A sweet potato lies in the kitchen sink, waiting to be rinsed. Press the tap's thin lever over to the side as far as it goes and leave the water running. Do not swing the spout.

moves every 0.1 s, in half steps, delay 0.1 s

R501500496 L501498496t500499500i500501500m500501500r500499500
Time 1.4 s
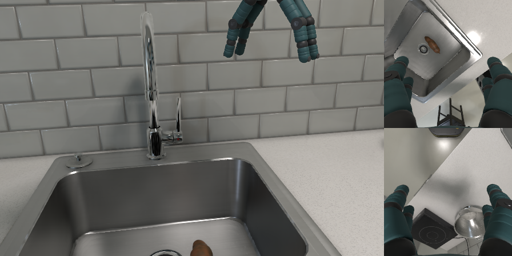C520 R629495333500600500422500563112t519434631i519566631m481566631r481434631e658452263 L532514384500600500578500437112t519566631i519434631m481434631r481566631e476453331

L497500500503498500500t500488500i500512500m500512500r500488500
L493502507506496502500
R501498496 L486506517512490501500t500489500i500511500m500511500r500489500
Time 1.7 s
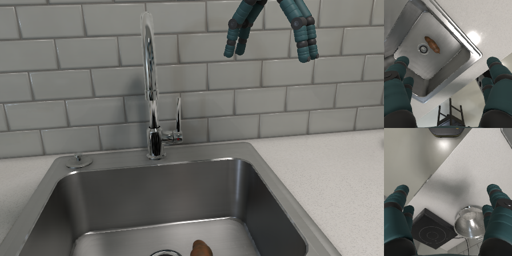C520 R629495333500600500422500563112t519434631i519566631m481566631r481434631e658452263 L532514384500600500578500437111t519563631i519436631m481436631r481564631e476453331

L477512528518484503500t500489500i500511500m500511500r500489500
L471516541524478505500t500489500i500511500m500511500r500489500
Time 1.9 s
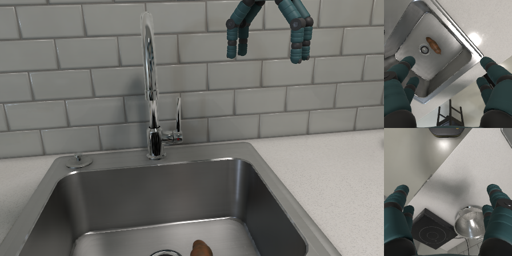C520 R629495332500600500422500563112t519434631i519566631m481566631r481434631e658452263 L531514386500600502579502439093t519554631i519445631m481445631r481555631e476453331

L464522553528474505500t500489500i500511500m500511500r500489500
L460524560533470506500t500489500i500511500m500511500r500489500
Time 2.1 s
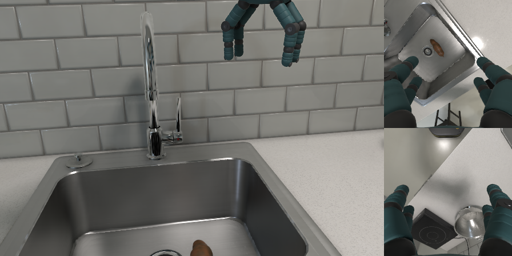C520 R629495332500600500422500563112t519434631i519566631m481566631r481434631e658452263 L528516390498600509583507445078t519546631i519452631m481452631r481548631e476452330

L457526563535470506500t500489500i500511500m500511500r500489500
L456528565537468507500t500489500i500511500m500511500r500489500
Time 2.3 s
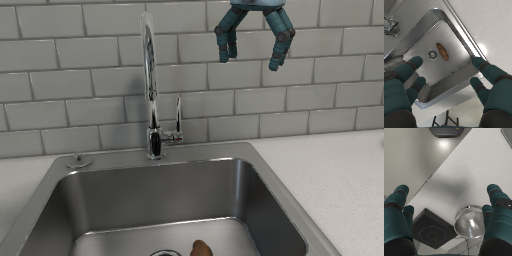C520 R629495332500600500422500563112t519434631i519566631m481566631r481434631e658452263 L526517394496599515586511450069t519542631i519456631m481456631r481544631e476452330

L456528565538468505500t500488500i500511500m500511500r500489500
L456528565538468505500t500488500i500512500m500512500r500488500
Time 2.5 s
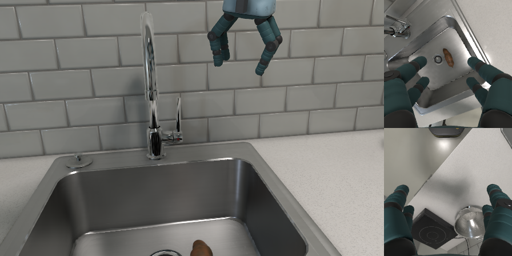C520 R629495332500600500422500563112t519434631i519566631m481566631r481434631e658452263 L521520401492596526591518462053t519533631i519464632m481464632r481536632e476451330

L455526566538468505500t500488500i500512500m500512500r500488500
L457528567537468507500t500494500i500511500m500511500r500489500
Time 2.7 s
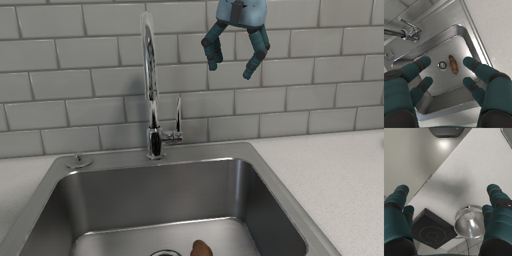C520 R629495332500600500422500563112t519434631i519566631m481566631r481434631e658452263 L519522405489594533593522469043t519528632i519469632m481469632r481531632e477451330

L457528567537468507500t500496499i500506499m500506499r500494499
L457528567537468507500t500497499i500503499m500503499r500497499
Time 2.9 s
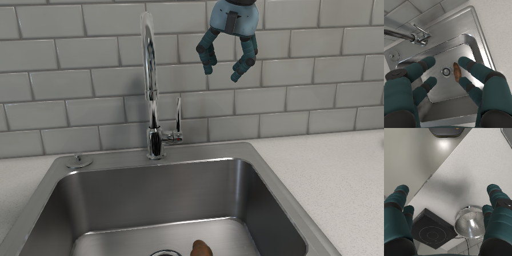C520 R629495332500600500422500563112t519434631i519566631m481566631r481434631e658452263 L514525412483589542595527482029t519521631i519477632m481477632r481523632e478452333

L457528567540468506500t500493498i500508497m500508497r500492497
L457528567540468506500t500499500i500502500m500502500r500498500
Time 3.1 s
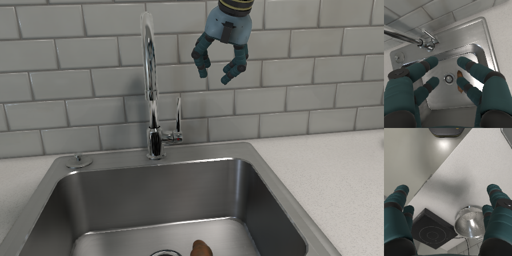C520 R629495333500600500422500563112t519434631i519566631m481566631r481434631e658452262 L510527418477585548595530493025t519520631i519478631m481478631r481522631e479453335

L458528566540468506500t500501501
L459528567538468505500
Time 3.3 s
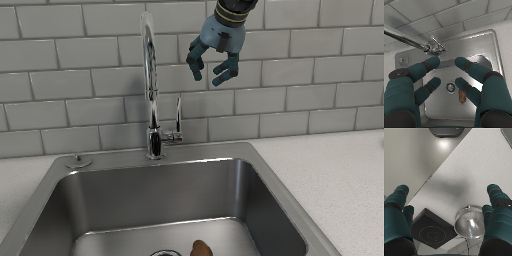C520 R629495332500600500422500563112t519434631i519566631m481566631r481434631e658452262 L507529424471579555595531505020t519517630i519481630m481482630r481518630e480456338

L457528567538468505500e520556544
L456528565535468506500t500501500
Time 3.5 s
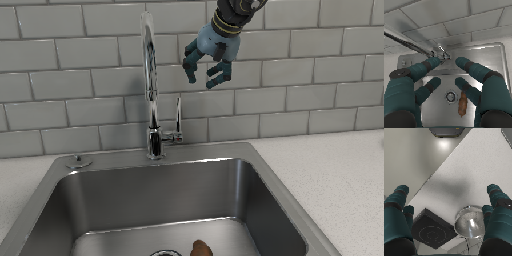C520 R629495332500600500422500563112t519434631i519566631m481566631r481434631e658452262 L504531428467574558594532513023t519519631i519480631m481480631r481520631e481459339

L460524560533470506500
L465520549528474505500
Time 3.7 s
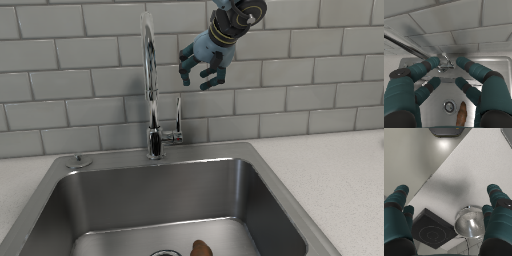C520 R629495333500600500422500563112t519434631i519566631m481566631r481434631e658452262 L501533434460568562592531524023t519520631i519480631m481480631r481520631e482463343

L472516539525480503500
L480512528520486502500
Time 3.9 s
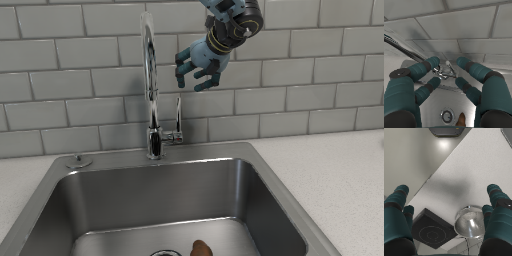C520 R629495333500600500422500563112t519434631i519566631m481566631r481434631e658452262 L498535438454563563589531534024t519520631i519480631m481480631r481520631e485465346

L488508516
L494504508509494501500
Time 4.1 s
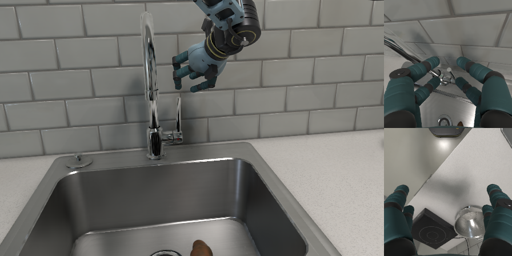C520 R629495333500600500422500563112t519434631i519566631m481566631r481434631e658452262 L496536441451559565587529540024t519520631i519480631m481480631r481520631e488466348

hold
L498498499
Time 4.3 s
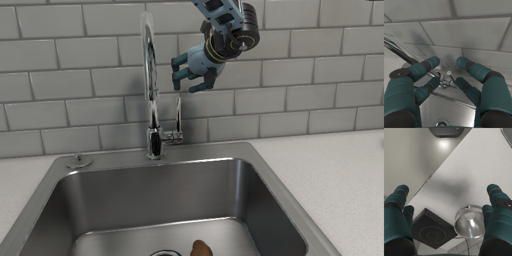C520 R629495332500600500422500563112t519434631i519566631m481566631r481434631e658452262 L495537442450556565586529542024t519520631i519480631m481480631r481520631e489467349

hold
hold
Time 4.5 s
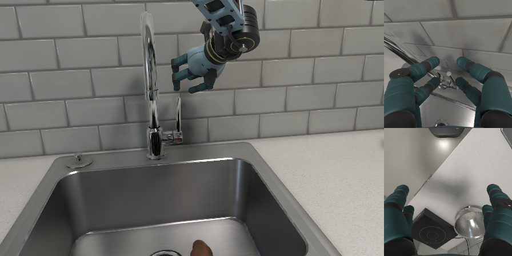C520 R629495332500600500422500563112t519434631i519566631m481566631r481434631e658452262 L495537443449556565586528543024t519520631i519480631m481480631r481520631e490467349

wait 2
L499496494
L499494492
hold
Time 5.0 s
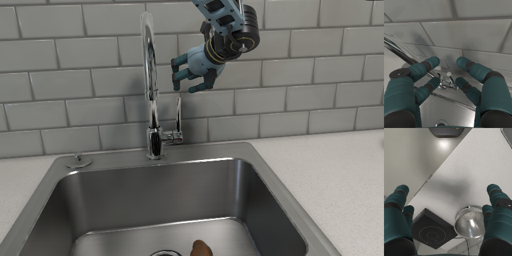C520 R629495332500600500422500563112t519434631i519566631m481566631r481434631e658452262 L495537443449556565586528543024t519520631i519480631m481480631r481520631e490467349

hold
hold
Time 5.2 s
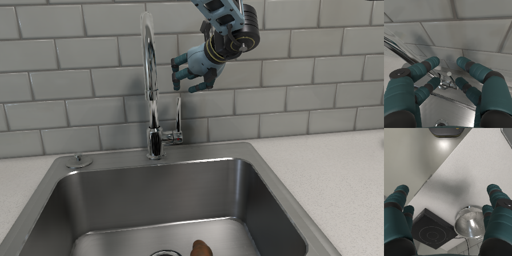C520 R629495333500600500422500563112t519434631i519566631m481566631r481434631e658452262 L495537442449556565586528543024t519520631i519480631m481480631r481520631e489467349

hold
L494498501t500496500i500503500m500503500r500497500
L490498507t500495500i500505500m500505500r500495500
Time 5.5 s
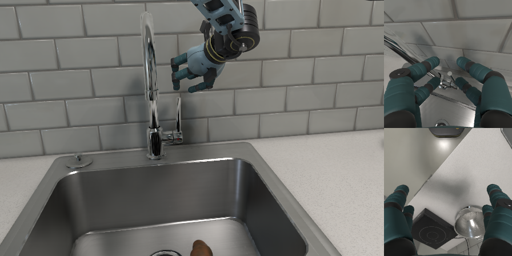C520 R629495332500600500422500563112t519434631i519566631m481566631r481434631e658452262 L495537442449556565586528543024t519520631i519480631m481480631r481520631e489467349

L483500517t500495500
L477502525t500495500i500505500m500505500r500495500
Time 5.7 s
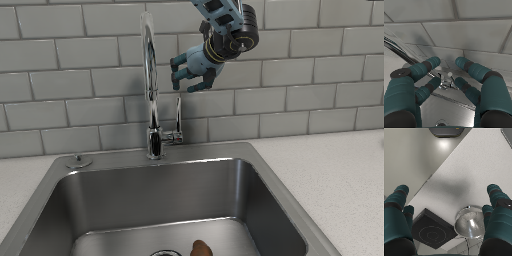C520 R629495332500600500422500563112t519434631i519566631m481566631r481434631e658452262 L494537443449556565586528543017t519516631i519483631m481483631r481517631e489467349

L473506530t500495500i500505500m500505500r500495500
L474512533t500495500i500505500m500505500r500495500
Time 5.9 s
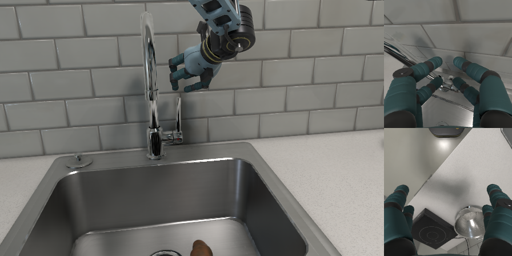C520 R629495332500600500422500563112t519434631i519566631m481566631r481434631e658452262 L492537446449556565586528543012t519514631i519485631m481485631r481515631e491468350

L475520529t500495500i500505500m500505500r500495500
L480528525t500495500i500505500m500505500r500495500
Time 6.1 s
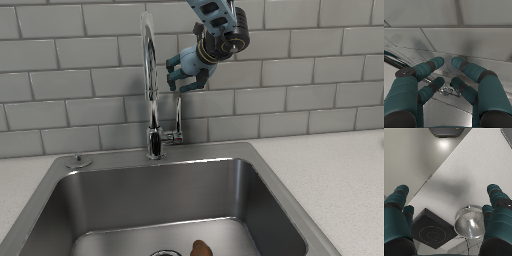C520 R629495333500600500422500563112t519434631i519566631m481566631r481434631e658452262 L490538449449556565586528543006t519511631i519488631m481488631r481512631e493469352

L485534514t500495500i500505500m500505500r500495500
L491538509t500495500i500505500m500505500r500495500
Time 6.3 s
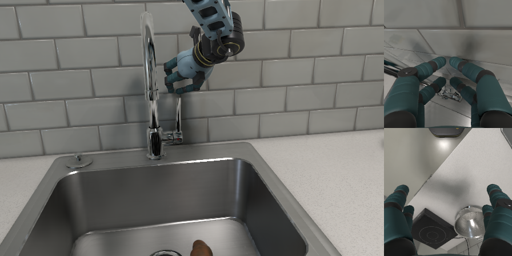C520 R629495333500600500422500563112t519434631i519566631m481566631r481434631e658452262 L488541451449556565586528543001t519508631i519491631m481491631r481509631e495470353

L497540500t500499499i500501499m500501499r500499499
L504538495t500490495i500514493m500514493r500486493
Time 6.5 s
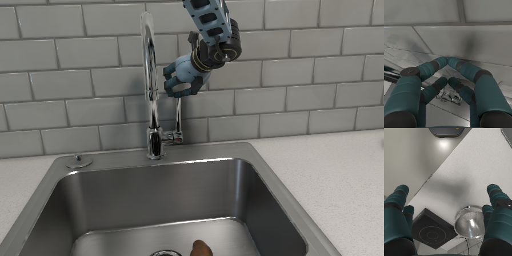C520 R629495333500600500422500563112t519434631i519566631m481566631r481434631e658452262 L487544452449556565586528543000t519506632i519492632m481493631r481507631e497472354

L509530484t500495498i500507497m500507497r500493497
L511522474t500496499i500506498m500505498r500495498
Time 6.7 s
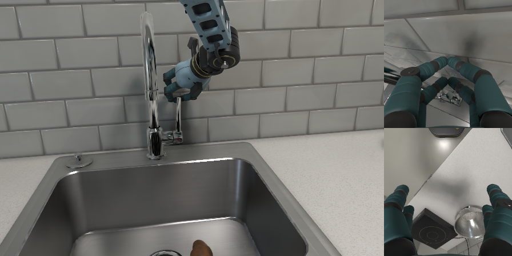C520 R629495333500600500422500563112t519434631i519566631m481566631r481434631e658452262 L488547452449556565586528543000t519505631i519493631m481493630r481507630e498472355

L511512464
L509506460i500505498
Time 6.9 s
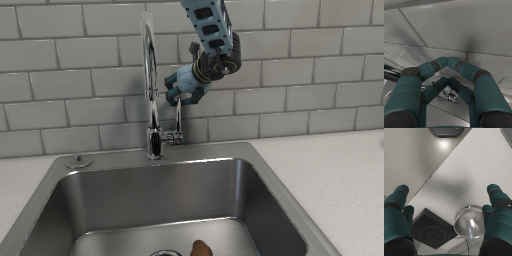C520 R629495333500600500422500563112t519434631i519566631m481566631r481434631e658452262 L489549451449556565586528543000t519505631i519493631m481494630r481506630e498473355

L508502454r500495498
L509502450
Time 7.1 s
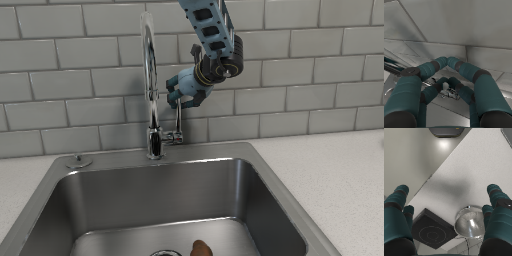C520 R629495333500600500422500563112t519434631i519566631m481566631r481434631e658452262 L489550448449556566586528543000t519505631i519493631m481494630r481507631e496472354

L510504448t500497499
L509508450r500494498
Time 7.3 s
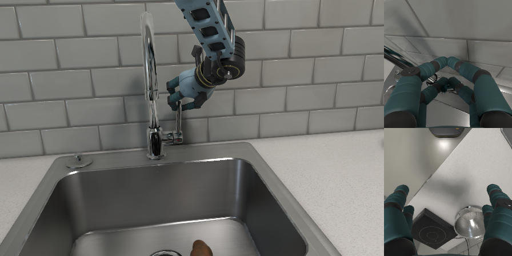C520 R629495333500600500422500563112t519434631i519566631m481566631r481434631e659452262 L490550444449555566586528543000t519505631i519493631m481494630r481508631e493471352

L509510453
L509512457
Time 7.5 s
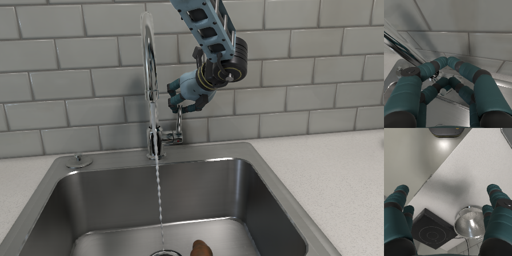C520 R629495333500600500422500563112t519434631i519566631m481566631r481434631e659452262 L491551441449555566586528543000t519505631i519493631m481494630r481508631e491471351

L510512463t500498498e486506492
L506512467i500504498
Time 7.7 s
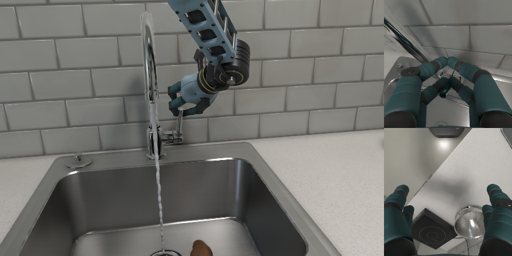C520 R629495333500600500422500563112t519434631i519566631m481566631r481434631e659452262 L491552438449555566586528543000t519505631i519493631m481494630r481507632e490471351

L504508474
hold
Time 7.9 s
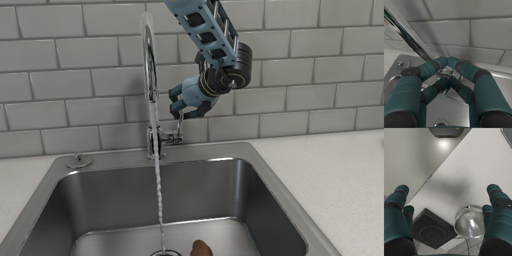C520 R629495333500600500422500563112t519434631i519566631m481566631r481434631e659452262 L492553437449555566586528543000t519506631i519493631m481494630r481507632e489472350

L502504484m500505498
L502504484
